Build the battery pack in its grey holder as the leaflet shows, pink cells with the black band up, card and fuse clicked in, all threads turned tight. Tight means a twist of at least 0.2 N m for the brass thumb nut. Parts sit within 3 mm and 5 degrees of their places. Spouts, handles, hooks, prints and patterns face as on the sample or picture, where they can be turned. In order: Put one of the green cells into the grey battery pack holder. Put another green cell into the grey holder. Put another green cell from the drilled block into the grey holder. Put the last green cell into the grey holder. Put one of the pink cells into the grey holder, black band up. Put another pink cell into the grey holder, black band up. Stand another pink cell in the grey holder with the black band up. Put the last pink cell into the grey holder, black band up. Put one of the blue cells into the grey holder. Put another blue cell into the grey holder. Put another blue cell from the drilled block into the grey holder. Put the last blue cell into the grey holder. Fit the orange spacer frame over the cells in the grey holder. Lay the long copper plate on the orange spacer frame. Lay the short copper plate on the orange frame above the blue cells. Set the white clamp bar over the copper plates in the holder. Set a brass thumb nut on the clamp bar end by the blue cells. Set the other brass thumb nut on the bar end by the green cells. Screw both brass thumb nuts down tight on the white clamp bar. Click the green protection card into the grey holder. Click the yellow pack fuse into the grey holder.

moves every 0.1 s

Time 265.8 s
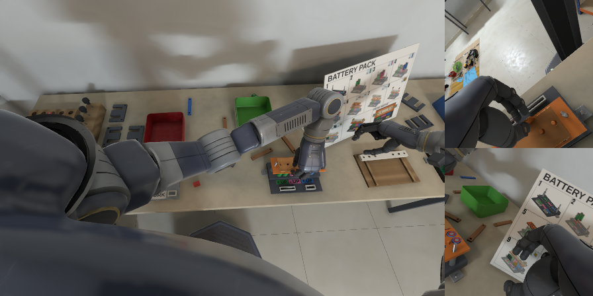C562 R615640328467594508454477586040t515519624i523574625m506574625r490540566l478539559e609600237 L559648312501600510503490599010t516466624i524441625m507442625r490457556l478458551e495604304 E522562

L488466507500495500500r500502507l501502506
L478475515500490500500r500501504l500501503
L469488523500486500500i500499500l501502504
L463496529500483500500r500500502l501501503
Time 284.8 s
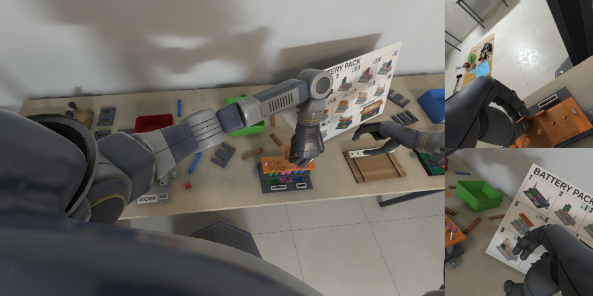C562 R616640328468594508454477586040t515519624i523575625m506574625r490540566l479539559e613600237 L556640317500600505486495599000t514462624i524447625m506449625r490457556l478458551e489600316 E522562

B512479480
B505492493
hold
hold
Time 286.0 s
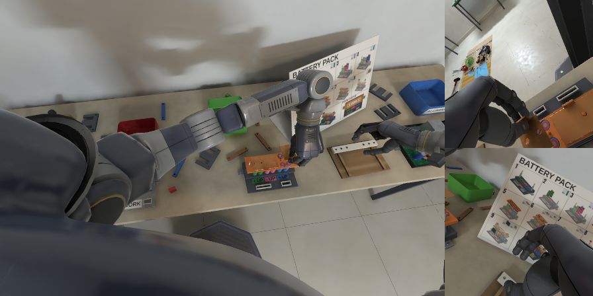C562 R615640328467594508454477586040t515519624i523575625m506574625r490540566l479539559e610600236 L555640317499600505486495599000t514462624i524447625m506449625r490457556l478458551e485600316 E522562

L498512498t499491497i499504498
L498513498
L498510499
L497505499
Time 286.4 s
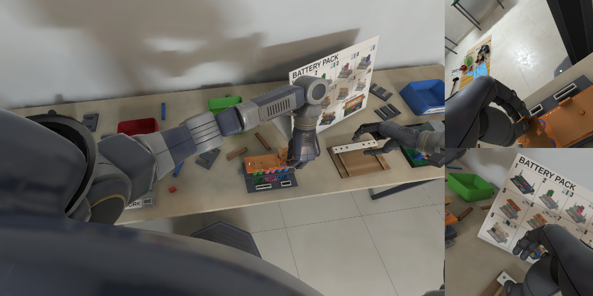C562 R615641328467594508454477586040t515519624i523575625m506574625r490540566l479539559e609600236 L554646316499600505486495599000t514462624i523447624m506449625r490457556l478458551e484602315 E522562

hold
L498499499
hold
L499500499
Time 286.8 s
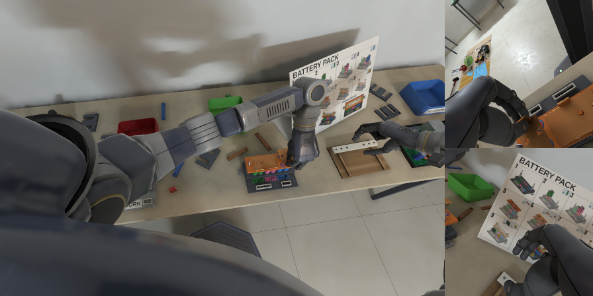C562 R615640328467594508454477586040t515519624i523575625m506574625r490540566l479539559e610600236 L554646316499600505486495599000t514462624i523447624m506449625r490457556l478458551e484602315 E522562

L499502499499502499500
L499504499497504498500
L500504500496504498500
L500505500496504498500
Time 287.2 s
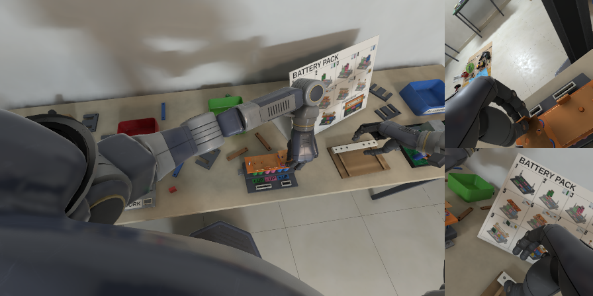C562 R615640328467594508454477586040t515519624i523575625m506574625r490540566l479539559e610600236 L555648316501600500491500600000t514462624i523447624m506449625r490457556l478458551e485601314 E522562

L500505499497504498500
L500504499497503499500
L499502500498502499500
hold
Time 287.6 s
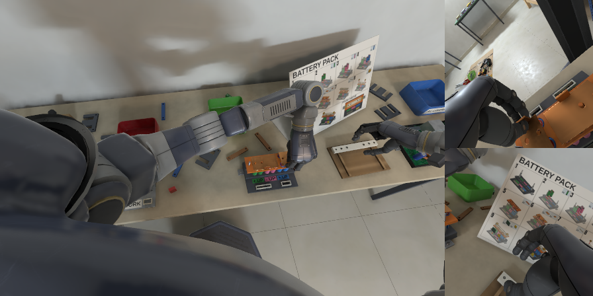C562 R615640328467594508454477586040t515519624i523575625m506574625r490540566l479539559e610600236 L555650316503600496495504600000t514462624i523447624m506449625r490457556l478458551e487600314 E522562

L498499499
hold
hold
L498500499501500501500
L498501499502500501500
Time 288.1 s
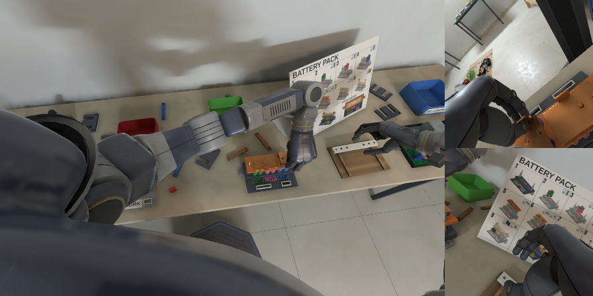C562 R615640328467594508454477586040t515519624i523575625m506574625r490540566l479539559e610600236 L555650316502600497495503600000t514462624i523447624m506449625r490457556l478458551e487600314 E522562

L498501499
L498502499501500500500
L498503499501500500500
L499504499
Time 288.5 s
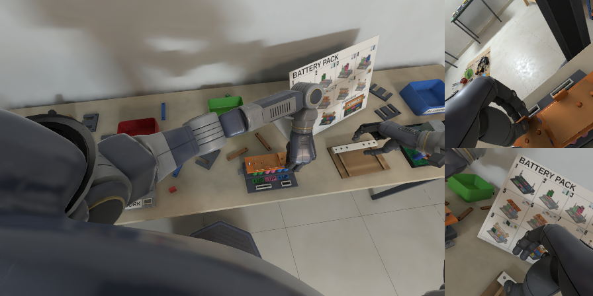C562 R615640328467594508454477586040t515519624i523575625m506574625r490540566l479539559e610600236 L555651316502600499495501600000t514462624i523447624m506449625r490457556l478458551e487601314 E522562

L499505499
L499505499
hold
L498500499
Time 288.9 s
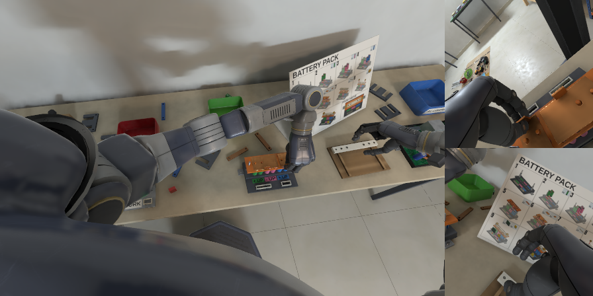C562 R615640328467594508454477586040t515519624i523575625m506574625r490540566l479539559e610600236 L555653316502600499495501600000t514462624i523447624m506449625r490457556l478458551e487601314 E522562

hold
hold
R503503503499502498500 Lt500492498i500502500
R507508507499505495500 Lt500497499i500501500m500502499
R512514511498509492500 L499498500t500501500i500499500m500499500
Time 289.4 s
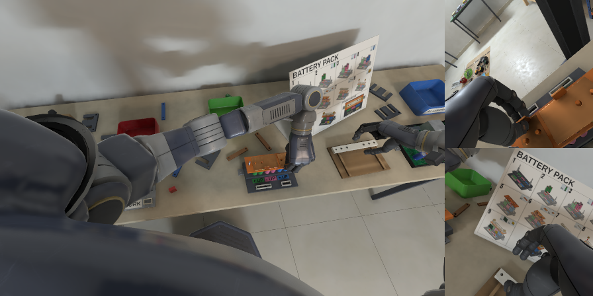C562 R617642330471595508456479588040t515519624i523575625m506574625r490540566l479539559e610600237 L555653316502600499495501600000t514462624i524447625m506449625r490457556l478458551e487601314 E522562

R515519514497511489500 L499496500t500502500i500498500m500498500
R517521516496512488500 L500488500500499500500t500503500i500497500m500496500
R518521517495512488500 L502479502500497500500t500504500i500496500m500496500
R517521516495511489500 L507473507500491500500t500506500i500494500m500490500r500502503l500500502
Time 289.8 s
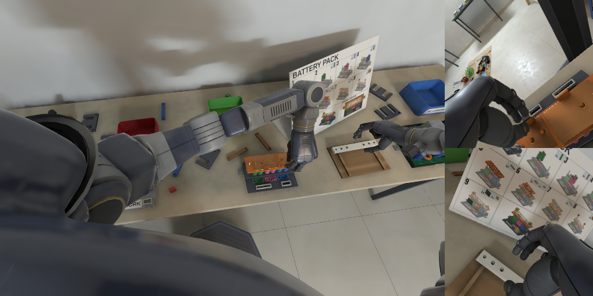C562 R626652337488599505470492595040t515519624i523575625m506574625r490540566l479539559e609599241 L556649317502600499493501600006t514465624i524444625m506445625r490457556l478458551e487600314 E522562

R515521515496510490500 L512470511500486500500t500504500i500494500r500502506l500501503
R511518511497508492500 L514472514500483500500r500502506l501503504
R506513506498505495500 L514474515500482500500t501501500i500497501r500500503l501502505
R502506502 L512477514500482500500r500500502l500500503
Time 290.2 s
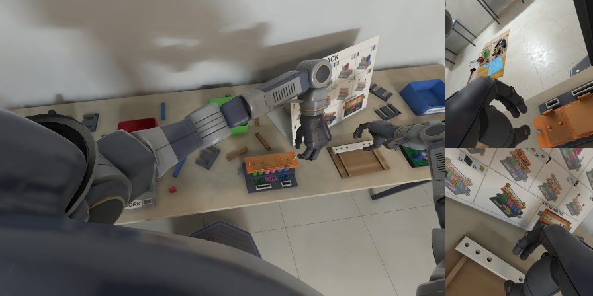C562 R632660342499600500481500598040t515519624i523575625m506574625r490540566l479539559e608598247 L562637323502600499469501595017t514469624i524438625m506437626r490460562l479461555e489596317 E522562

L509478513500481500500r500500502l500500503
L507480513499481500500
L504481513499482500500r500500502l501501502
L502484512499482500500r500500502e493498506
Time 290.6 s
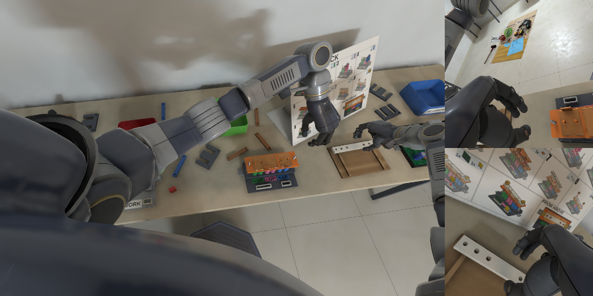C562 R632661342500600500481500598040t515519624i523575625m506574625r490540566l479539559e608598247 L566628329501600499444502583018t515470624i524437626m506437626r490460564l479461558e488594319 E522562

L499485511499481500500r500500502
L496487511499481500500
L494489510499481500500
L492490509498482500500
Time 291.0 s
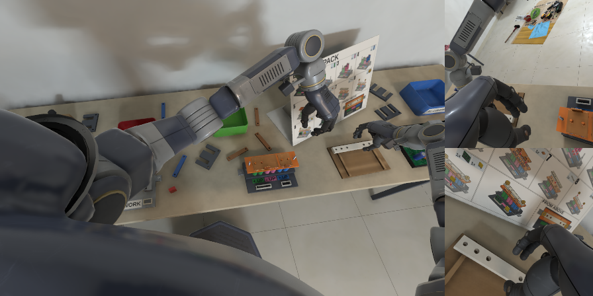C562 R632661342500600500481500598040t515519624i523575625m506574625r490540566l479539559e608598247 L566622334502600497422503563018t515470624i524437626m506437626r490460566l479461559e483596320 E522562

L490491508498482500500
L487492507498482499500
L485495507498481499500
L482497507498481499500
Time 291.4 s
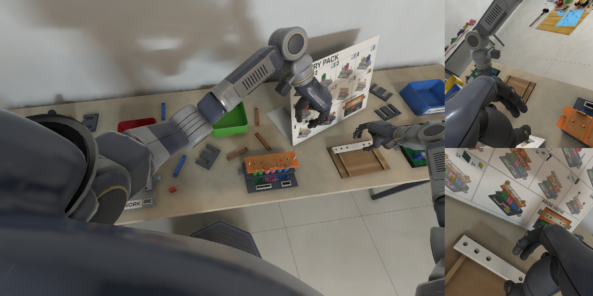C562 R632661342500600500481500598040t515519624i523575625m506574625r490540566l479539559e608598247 L561619338504600495408506538018t515470624i524437626m506437626r490460566l479461559e476602319 E522562

L479498506498482499500
L477499505497482499500
L476500504497482499500
L473502504498482498500
